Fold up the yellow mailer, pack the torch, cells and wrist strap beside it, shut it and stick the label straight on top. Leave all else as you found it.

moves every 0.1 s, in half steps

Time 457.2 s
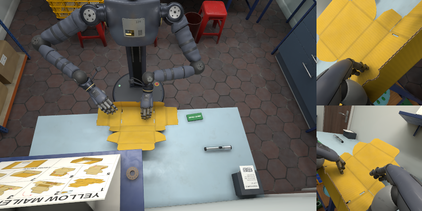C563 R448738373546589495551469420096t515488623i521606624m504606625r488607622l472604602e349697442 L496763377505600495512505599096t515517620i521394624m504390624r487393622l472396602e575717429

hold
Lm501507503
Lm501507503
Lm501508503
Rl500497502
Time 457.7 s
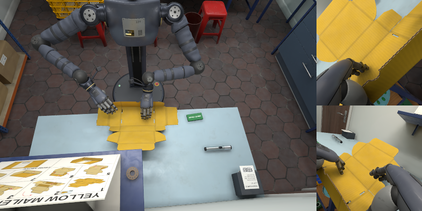C563 R448738373546589495551469419096t515488623i521606624m504606625r488607622l472604602e349696442 L496763377504600494512505599096t515517620i521394624m504391625r487393622l472396602e575717429

Ri499500500m500491500r500497500 Lm502509503
Ri497500500m500465493r500476499l501487505
R500502496i495500500m501445471r501442480l504458502 Lm502509503
Rm502452454r502441455l507440478 Lm502510503
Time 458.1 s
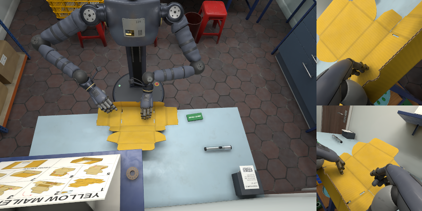C563 R448738373546589495551469420085t515488623i518606624m504569616r488576619l474585608e349696442 L496763377504600494512505599096t515517620i521394624m504391625r487393622l472396602e575717429

Ri497500500r502464449l505453455
Rr501491466l502480459 Lm501510503
Rm500498493l500499478 Lm501511503
Rm500499495
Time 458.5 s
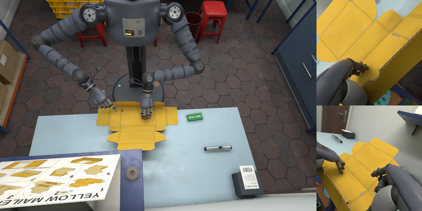C563 R448738373546589495551469419072t515488623i515605624m506544578r490540568l478538563e349696442 L496763377504600494512505599096t515517620i521394624m504392625r487393622l472396602e575717429

R499504498501504497500m500500496r500500498l500501497
R493510504500518491500l501500498 Lm501512502
R490516510499528485500
R489518513498532483500
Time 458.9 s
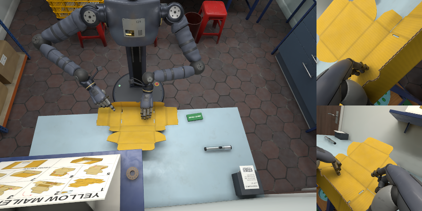C563 R447740374550586489539466414072t515488623i515606624m506544574r490540566l479539560e348699447 L496763377504600494512505599096t515517620i521394624m504392625r487393622l472396602e575717429

R490516512498532483500
R490518510499534485500 Lm502512503
R490520507497534486500
R495520503497534486500 Lm502513503
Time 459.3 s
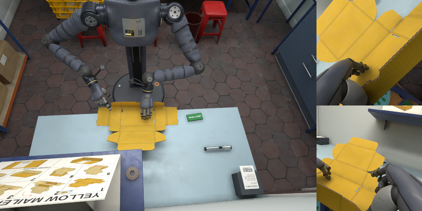C563 R444743377556579473512461409072t515488623i515606624m506544574r490540566l479539560e352713462 L496763377504600494512505599096t515517620i521394624m504392625r487393622l472396602e575717429

R498520496497534486500
R503520489495532487500
R505520479497528490500
R504512466499516494500 Lm501514503
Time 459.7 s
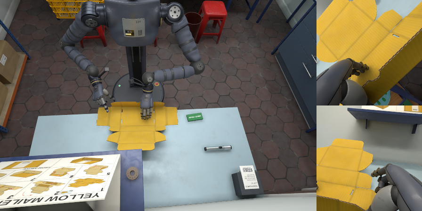C563 R444746375555572458486459410072t515488623i515606624m506544574r490540566l479539560e367731475 L496763377504600494512505599096t515517620i521394624m504392625r487393622l472396602e575717429

R504504452499506498500
R508502448
R517502450
R527500456 Lm501514502
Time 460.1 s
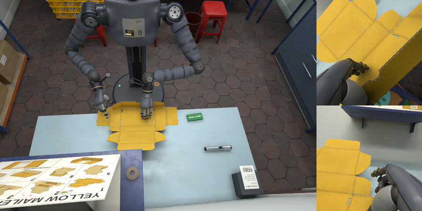C563 R446747365555571456483458411074t515486622i515606624m506544574r490540566l479539560e372734467 L496762376505600494512505599096t515517620i521394624m504393625r487393622l472396602e575717429

R535500463t500502501
R541500471
R547502482500498500500t501503501
R548502492500494500500t502503501 Lm501514503
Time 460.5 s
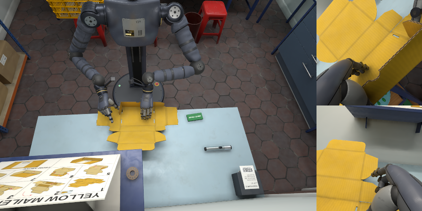C563 R455746359555572457484458411073t513486622i515606624m506544574r490540566l479539560e379739460 L496763376504600494512505599096t515517620i521394624m504393625r487393622l472396602e575717429

R548504501503490501500t502503501
R548504509504482500500t503502501
R542504516505478497500
R534504525504480495500t503500500e481484485
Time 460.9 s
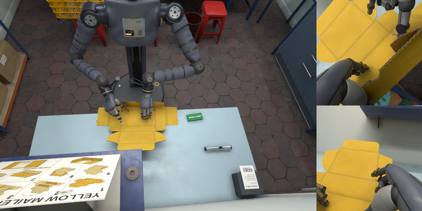C563 R464747361559572464493460409070t514490624i515606624m506544574r490540566l479539560e380738454 L496763376504600494512505599096t515517620i521394624m504393625r487393622l472396602e575717429

R524496524506486494500e477482487 Lm501515503
R503470501511488494500t502498499
R480452479514484497500t501497499
R461460473518478500500t500496499 Lt499499500
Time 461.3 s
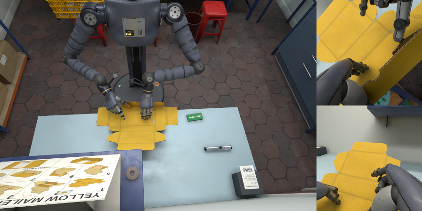C563 R466741363566572478505467406070t517490623i515606624m506544574r490540566l479539560e371729446 L496762376504600494512506599096t515517620i521394624m504393625r487393622l472396602e575716429

R451478481520476499500
R450488486520476499500t499499500
R451496490521476500500t499501500e444394464
R450500488521478500500e462416475 Lm502516502
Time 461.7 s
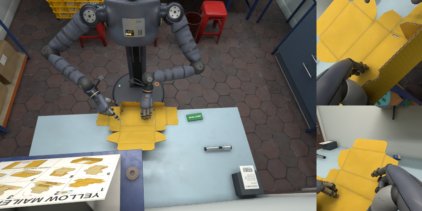C563 R457737362568574498520479404073t516487623i515606624m506544574r490540566l479539560e357707436 L496762376504600494512506599096t514517619i521394624m504393625r487393622l472396602e575716429

R450500488520480499500e481456490 Lt500500501
R456500490520478499500e496490497
R452500491521474500500e505504493
R450502491522470499500e512506484
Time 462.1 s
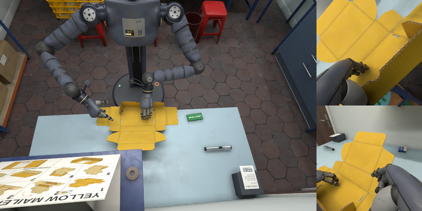C563 R445737360565572523538495408072t515488623i515606624m506544574r490540566l479539560e355701435 L496762376505600494512506599096t514517620i521394624m504394625r487393622l472396602e575716429

R448512480522470499500
R454526468521472498500 Lt500499500
R459544454520476499500
R465560444516478500500
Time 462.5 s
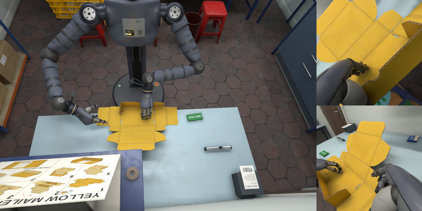C563 R434742355559566547556508418072t515488623i515606624m506544574r490540566l479539559e363705425 L496762376505600494512506599096t514518620i521394624m504394625r487393622l472396602e575716429

R479566448513484502500 Lt501499500
R495566457508490502500
R502546474 Lm501515503
R502520490 Lt500498501
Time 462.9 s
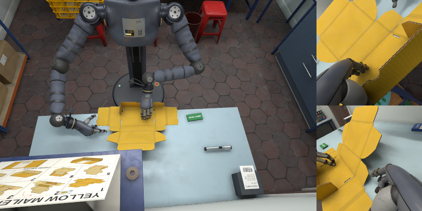C563 R432754347554562556564513424072t515488623i515606624m506544574r490540566l479539559e377709414 L496763376504600494512506599096t515518620i521394624m504394625r487393622l472396602e575716429

hold
hold
hold
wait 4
Lt499500500
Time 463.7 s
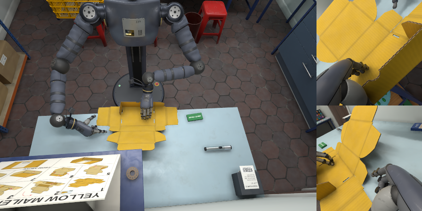C563 R431755347554563555563513424072t515488623i515606624m506544574r490540566l479539559e377709414 L496762376504600494512506599096t515516620i521394624m504393625r487393622l472396602e575716429

Lm501516502
R503502496
R519508501
R536514508
R536504517
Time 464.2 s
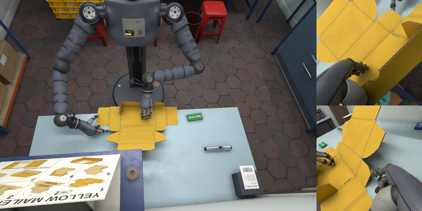C563 R435756348554563556563513424072t515488623i515606624m506544574r490540566l479539559e378710414 L496763376504600494512506599096t514516620i521394624m504394625r487393622l472396602e575716429

R527488524
R519480531496508500500e455496535
R519482535491516500500i501500500e442494549 Lt500499500
R520488537488522502500 Lm501515503
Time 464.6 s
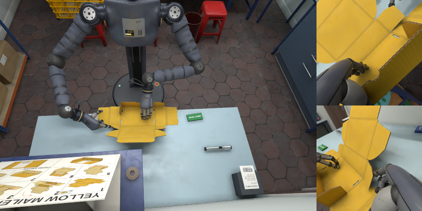C563 R441752355558566548556510418072t515488623i514606623m506544574r490540566l479539559e369710422 L496763376504600494512506599096t514517620i521394624m504394625r487393622l472396602e575716429

R524492537484526504500
R530496534479528507500
R532500530478524510500
R535500527479520511500
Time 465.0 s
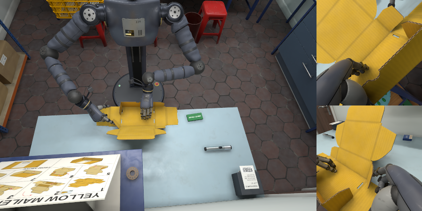C563 R446752362560576524539499408072t515488623i515607623m506544574r490540566l479539559e358706433 L496762376504600494512506599096t514516620i521394624m504393625r487393622l472396602e575716429

R535502522478518514500i502498501
R533504519479512516500
R530504514480506518500
R522502504481496519500
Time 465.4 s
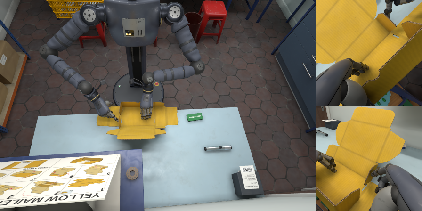C563 R452752365553584508532489406072t515488623i516606624m506544574r490540566l479539559e357707435 L496762376504600494512506599096t514516620i521394624m504393625r487393622l472396602e575716429

R515502494482484521500i501498500 Lt501500500
R512504489484478522500
R511506487484476522500
R511506487484474522500i501499500
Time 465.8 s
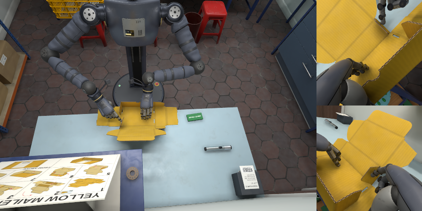C563 R455753364537593502550483415071t515488623i516604624m506544574r490540566l479539559e360707431 L496762376504600494512506599096t515516620i521394624m504393625r487393622l472396602e575716429

R511506487486474521500i500497501
R514510484487472518500i500496501
R518516474486470516500i500495502 Lt499499500
R519520467487468514500i500495502
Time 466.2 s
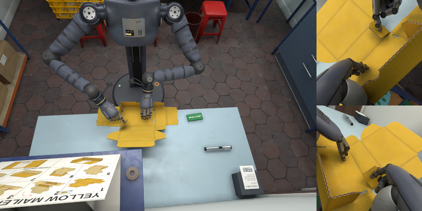C563 R458755360523597498569482430068t515488623i516598625m506544574r490540566l479539559e364706424 L496762376504600494512506599096t515516620i521394624m504393625r487393622l472396602e575716429

R520522465488468511500i500495501
R509500479492480506500
R492464506499496498500i500499500
R479442520502508492500
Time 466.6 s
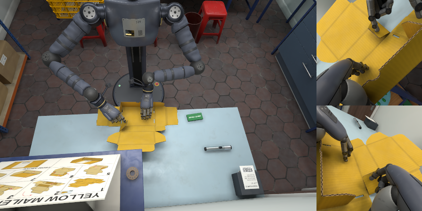C563 R458751358522598497577481439066t515488623i516594626m506544574r490540566l479539559e366704421 L496762376504600494512506599096t515516620i521394624m504394625r487393622l472396602e575716429

R476442522502516490500e460472528
R476454519501520488500i500508498e462478534
R479466516499524485500i500510498e466488538 Lm501516502
R480476513500528482500i500509498
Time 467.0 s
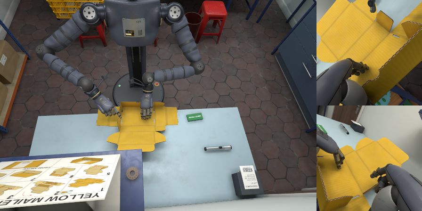C563 R453742363531595492563473427071t515488623i516603624m506544574r490540566l479539559e358699428 L496763376504600494512506599096t514516620i521394624m504393625r487393622l472396602e575717429

R479480511497530481500
R478482514498532483500
R478482514498532483500
R477486512497532481500
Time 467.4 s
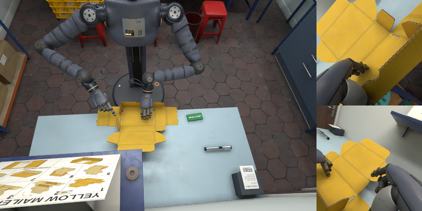C563 R448737366540590481540464415071t515488623i516605624m506544574r490540566l479539559e352701438 L496763376504600494512506599096t514516620i521394624m504394625r487393622l472396602e575717429

R475494513497532481500 Lt501500500
R474502514498532483500
R472510515496532484500
R472518515496532484500
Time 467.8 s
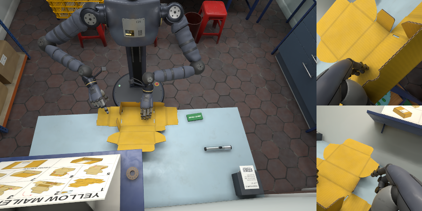C563 R442737369545583468513458410071t515488623i516605624m506544574r490540566l479539559e351706450 L496763376504600494512506599096t515516620i521394624m504394625r487393622l472396602e575717429

R467526515497530481500 Lt500500501
R466532516497530481500
R466534518498532483500
R466534518498532483500e532548581
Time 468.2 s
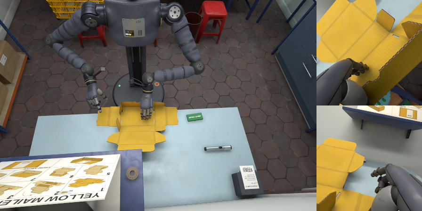C563 R435743373548576455486456411071t515488623i516605624m506544574r490540566l479539559e353715467 L496762376504600494512506599096t515517621i521394624m504394625r487393622l472396602e575717429

R466536518496532484500e538548584 Lt499499500
R466536518496532484500 Lm501515503
R466536516498532483500
R474526511498524488500
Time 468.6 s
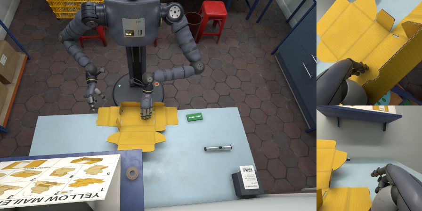C563 R427750377545568442460458419071t515488623i516605624m506544574r490540566l479539559e363726485 L496762376504600494512506599096t515516620i521394624m504393625r487393622l472396602e575716429

R488514504
R499504498
hold
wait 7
Lm501516502
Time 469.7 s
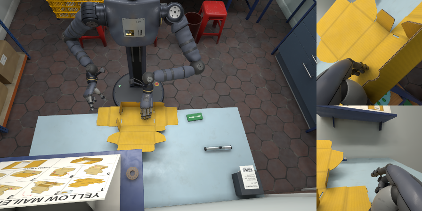C563 R426750377544568441458457420071t515488623i516605624m506544574r490540566l479539559e366727489 L496762376504600494512506599096t515516620i521394624m504393625r487393622l472396602e575716429

hold
hold
hold
hold
Lm502516502
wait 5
Lm501516503
hold
hold
hold
Lt501500500
hold
hold
hold
hold
Lt499499500
hold
hold
R496522505498514492500t500504501i500496501
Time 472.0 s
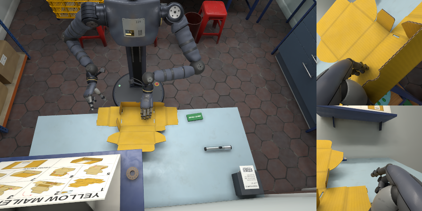C563 R426751377544567440457457421071t515488623i516605624m506544574r490540566l479539559e366727489 L496762376504600494512506599096t515516620i521394624m504394625r487393622l472396602e575716429

R492542511497528486500t500511502i500490502e587548562
R492550515498534483500e608548567
R493548513497532481500i499493501e616540561
R493546508498530483500t499505500i499496500e614532548
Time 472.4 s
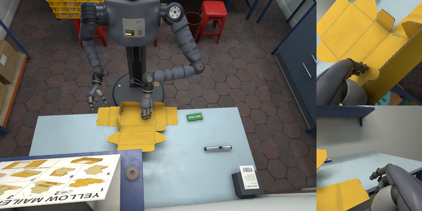C563 R424761380537560429433463435055t515499625i515594626m506544574r490540566l479539559e388737503 L496762376504600494512506599096t515516620i521394624m504393625r487393622l472396602e575717429

R495542503497528486500t500502500i500499500e596524528 Lm501516502
R498526483497518490500t500513501i500488501m500500498r500500499l500501499e549520494
R501510463500508496500t500502500i500498500m500499500r501500500l500501500e512518467
R502498456503504496500t500512500i500489500m500500498r500500499l500500499e493516456
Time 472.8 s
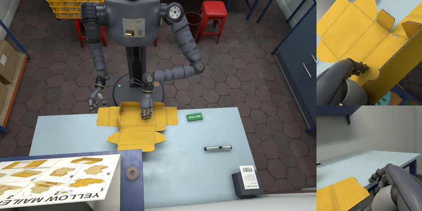C563 R423765376532557424424467444044t515506625i515588626m506543574r490540565l479539559e401742503 L496762376504600494512506599096t515516620i521394624m504394625r487393622l472396602e575717429

R500488457503500494500t500496499i500506499m500500501r500500501l500500501
R499472469504498486500t500495499i500505499
R500458482507496478500t500492499
R506458486510492472500t501495500 Lm500515503
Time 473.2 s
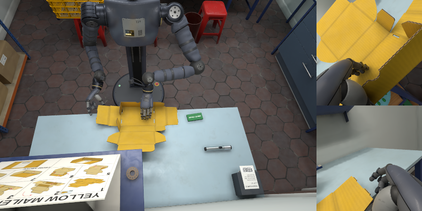C563 R423758370541555427422479441052t513501624i515591625m506544574r490540566l478539560e394743495 L496763376504600494512506599096t515516620i521394624m504394625r487393622l472396602e575717429

R510466485513490468500t502498500
R513472482514488467500t503500500
R515478481514488467500t504502501e437478454
R517480477515486469500t504503501e439476449
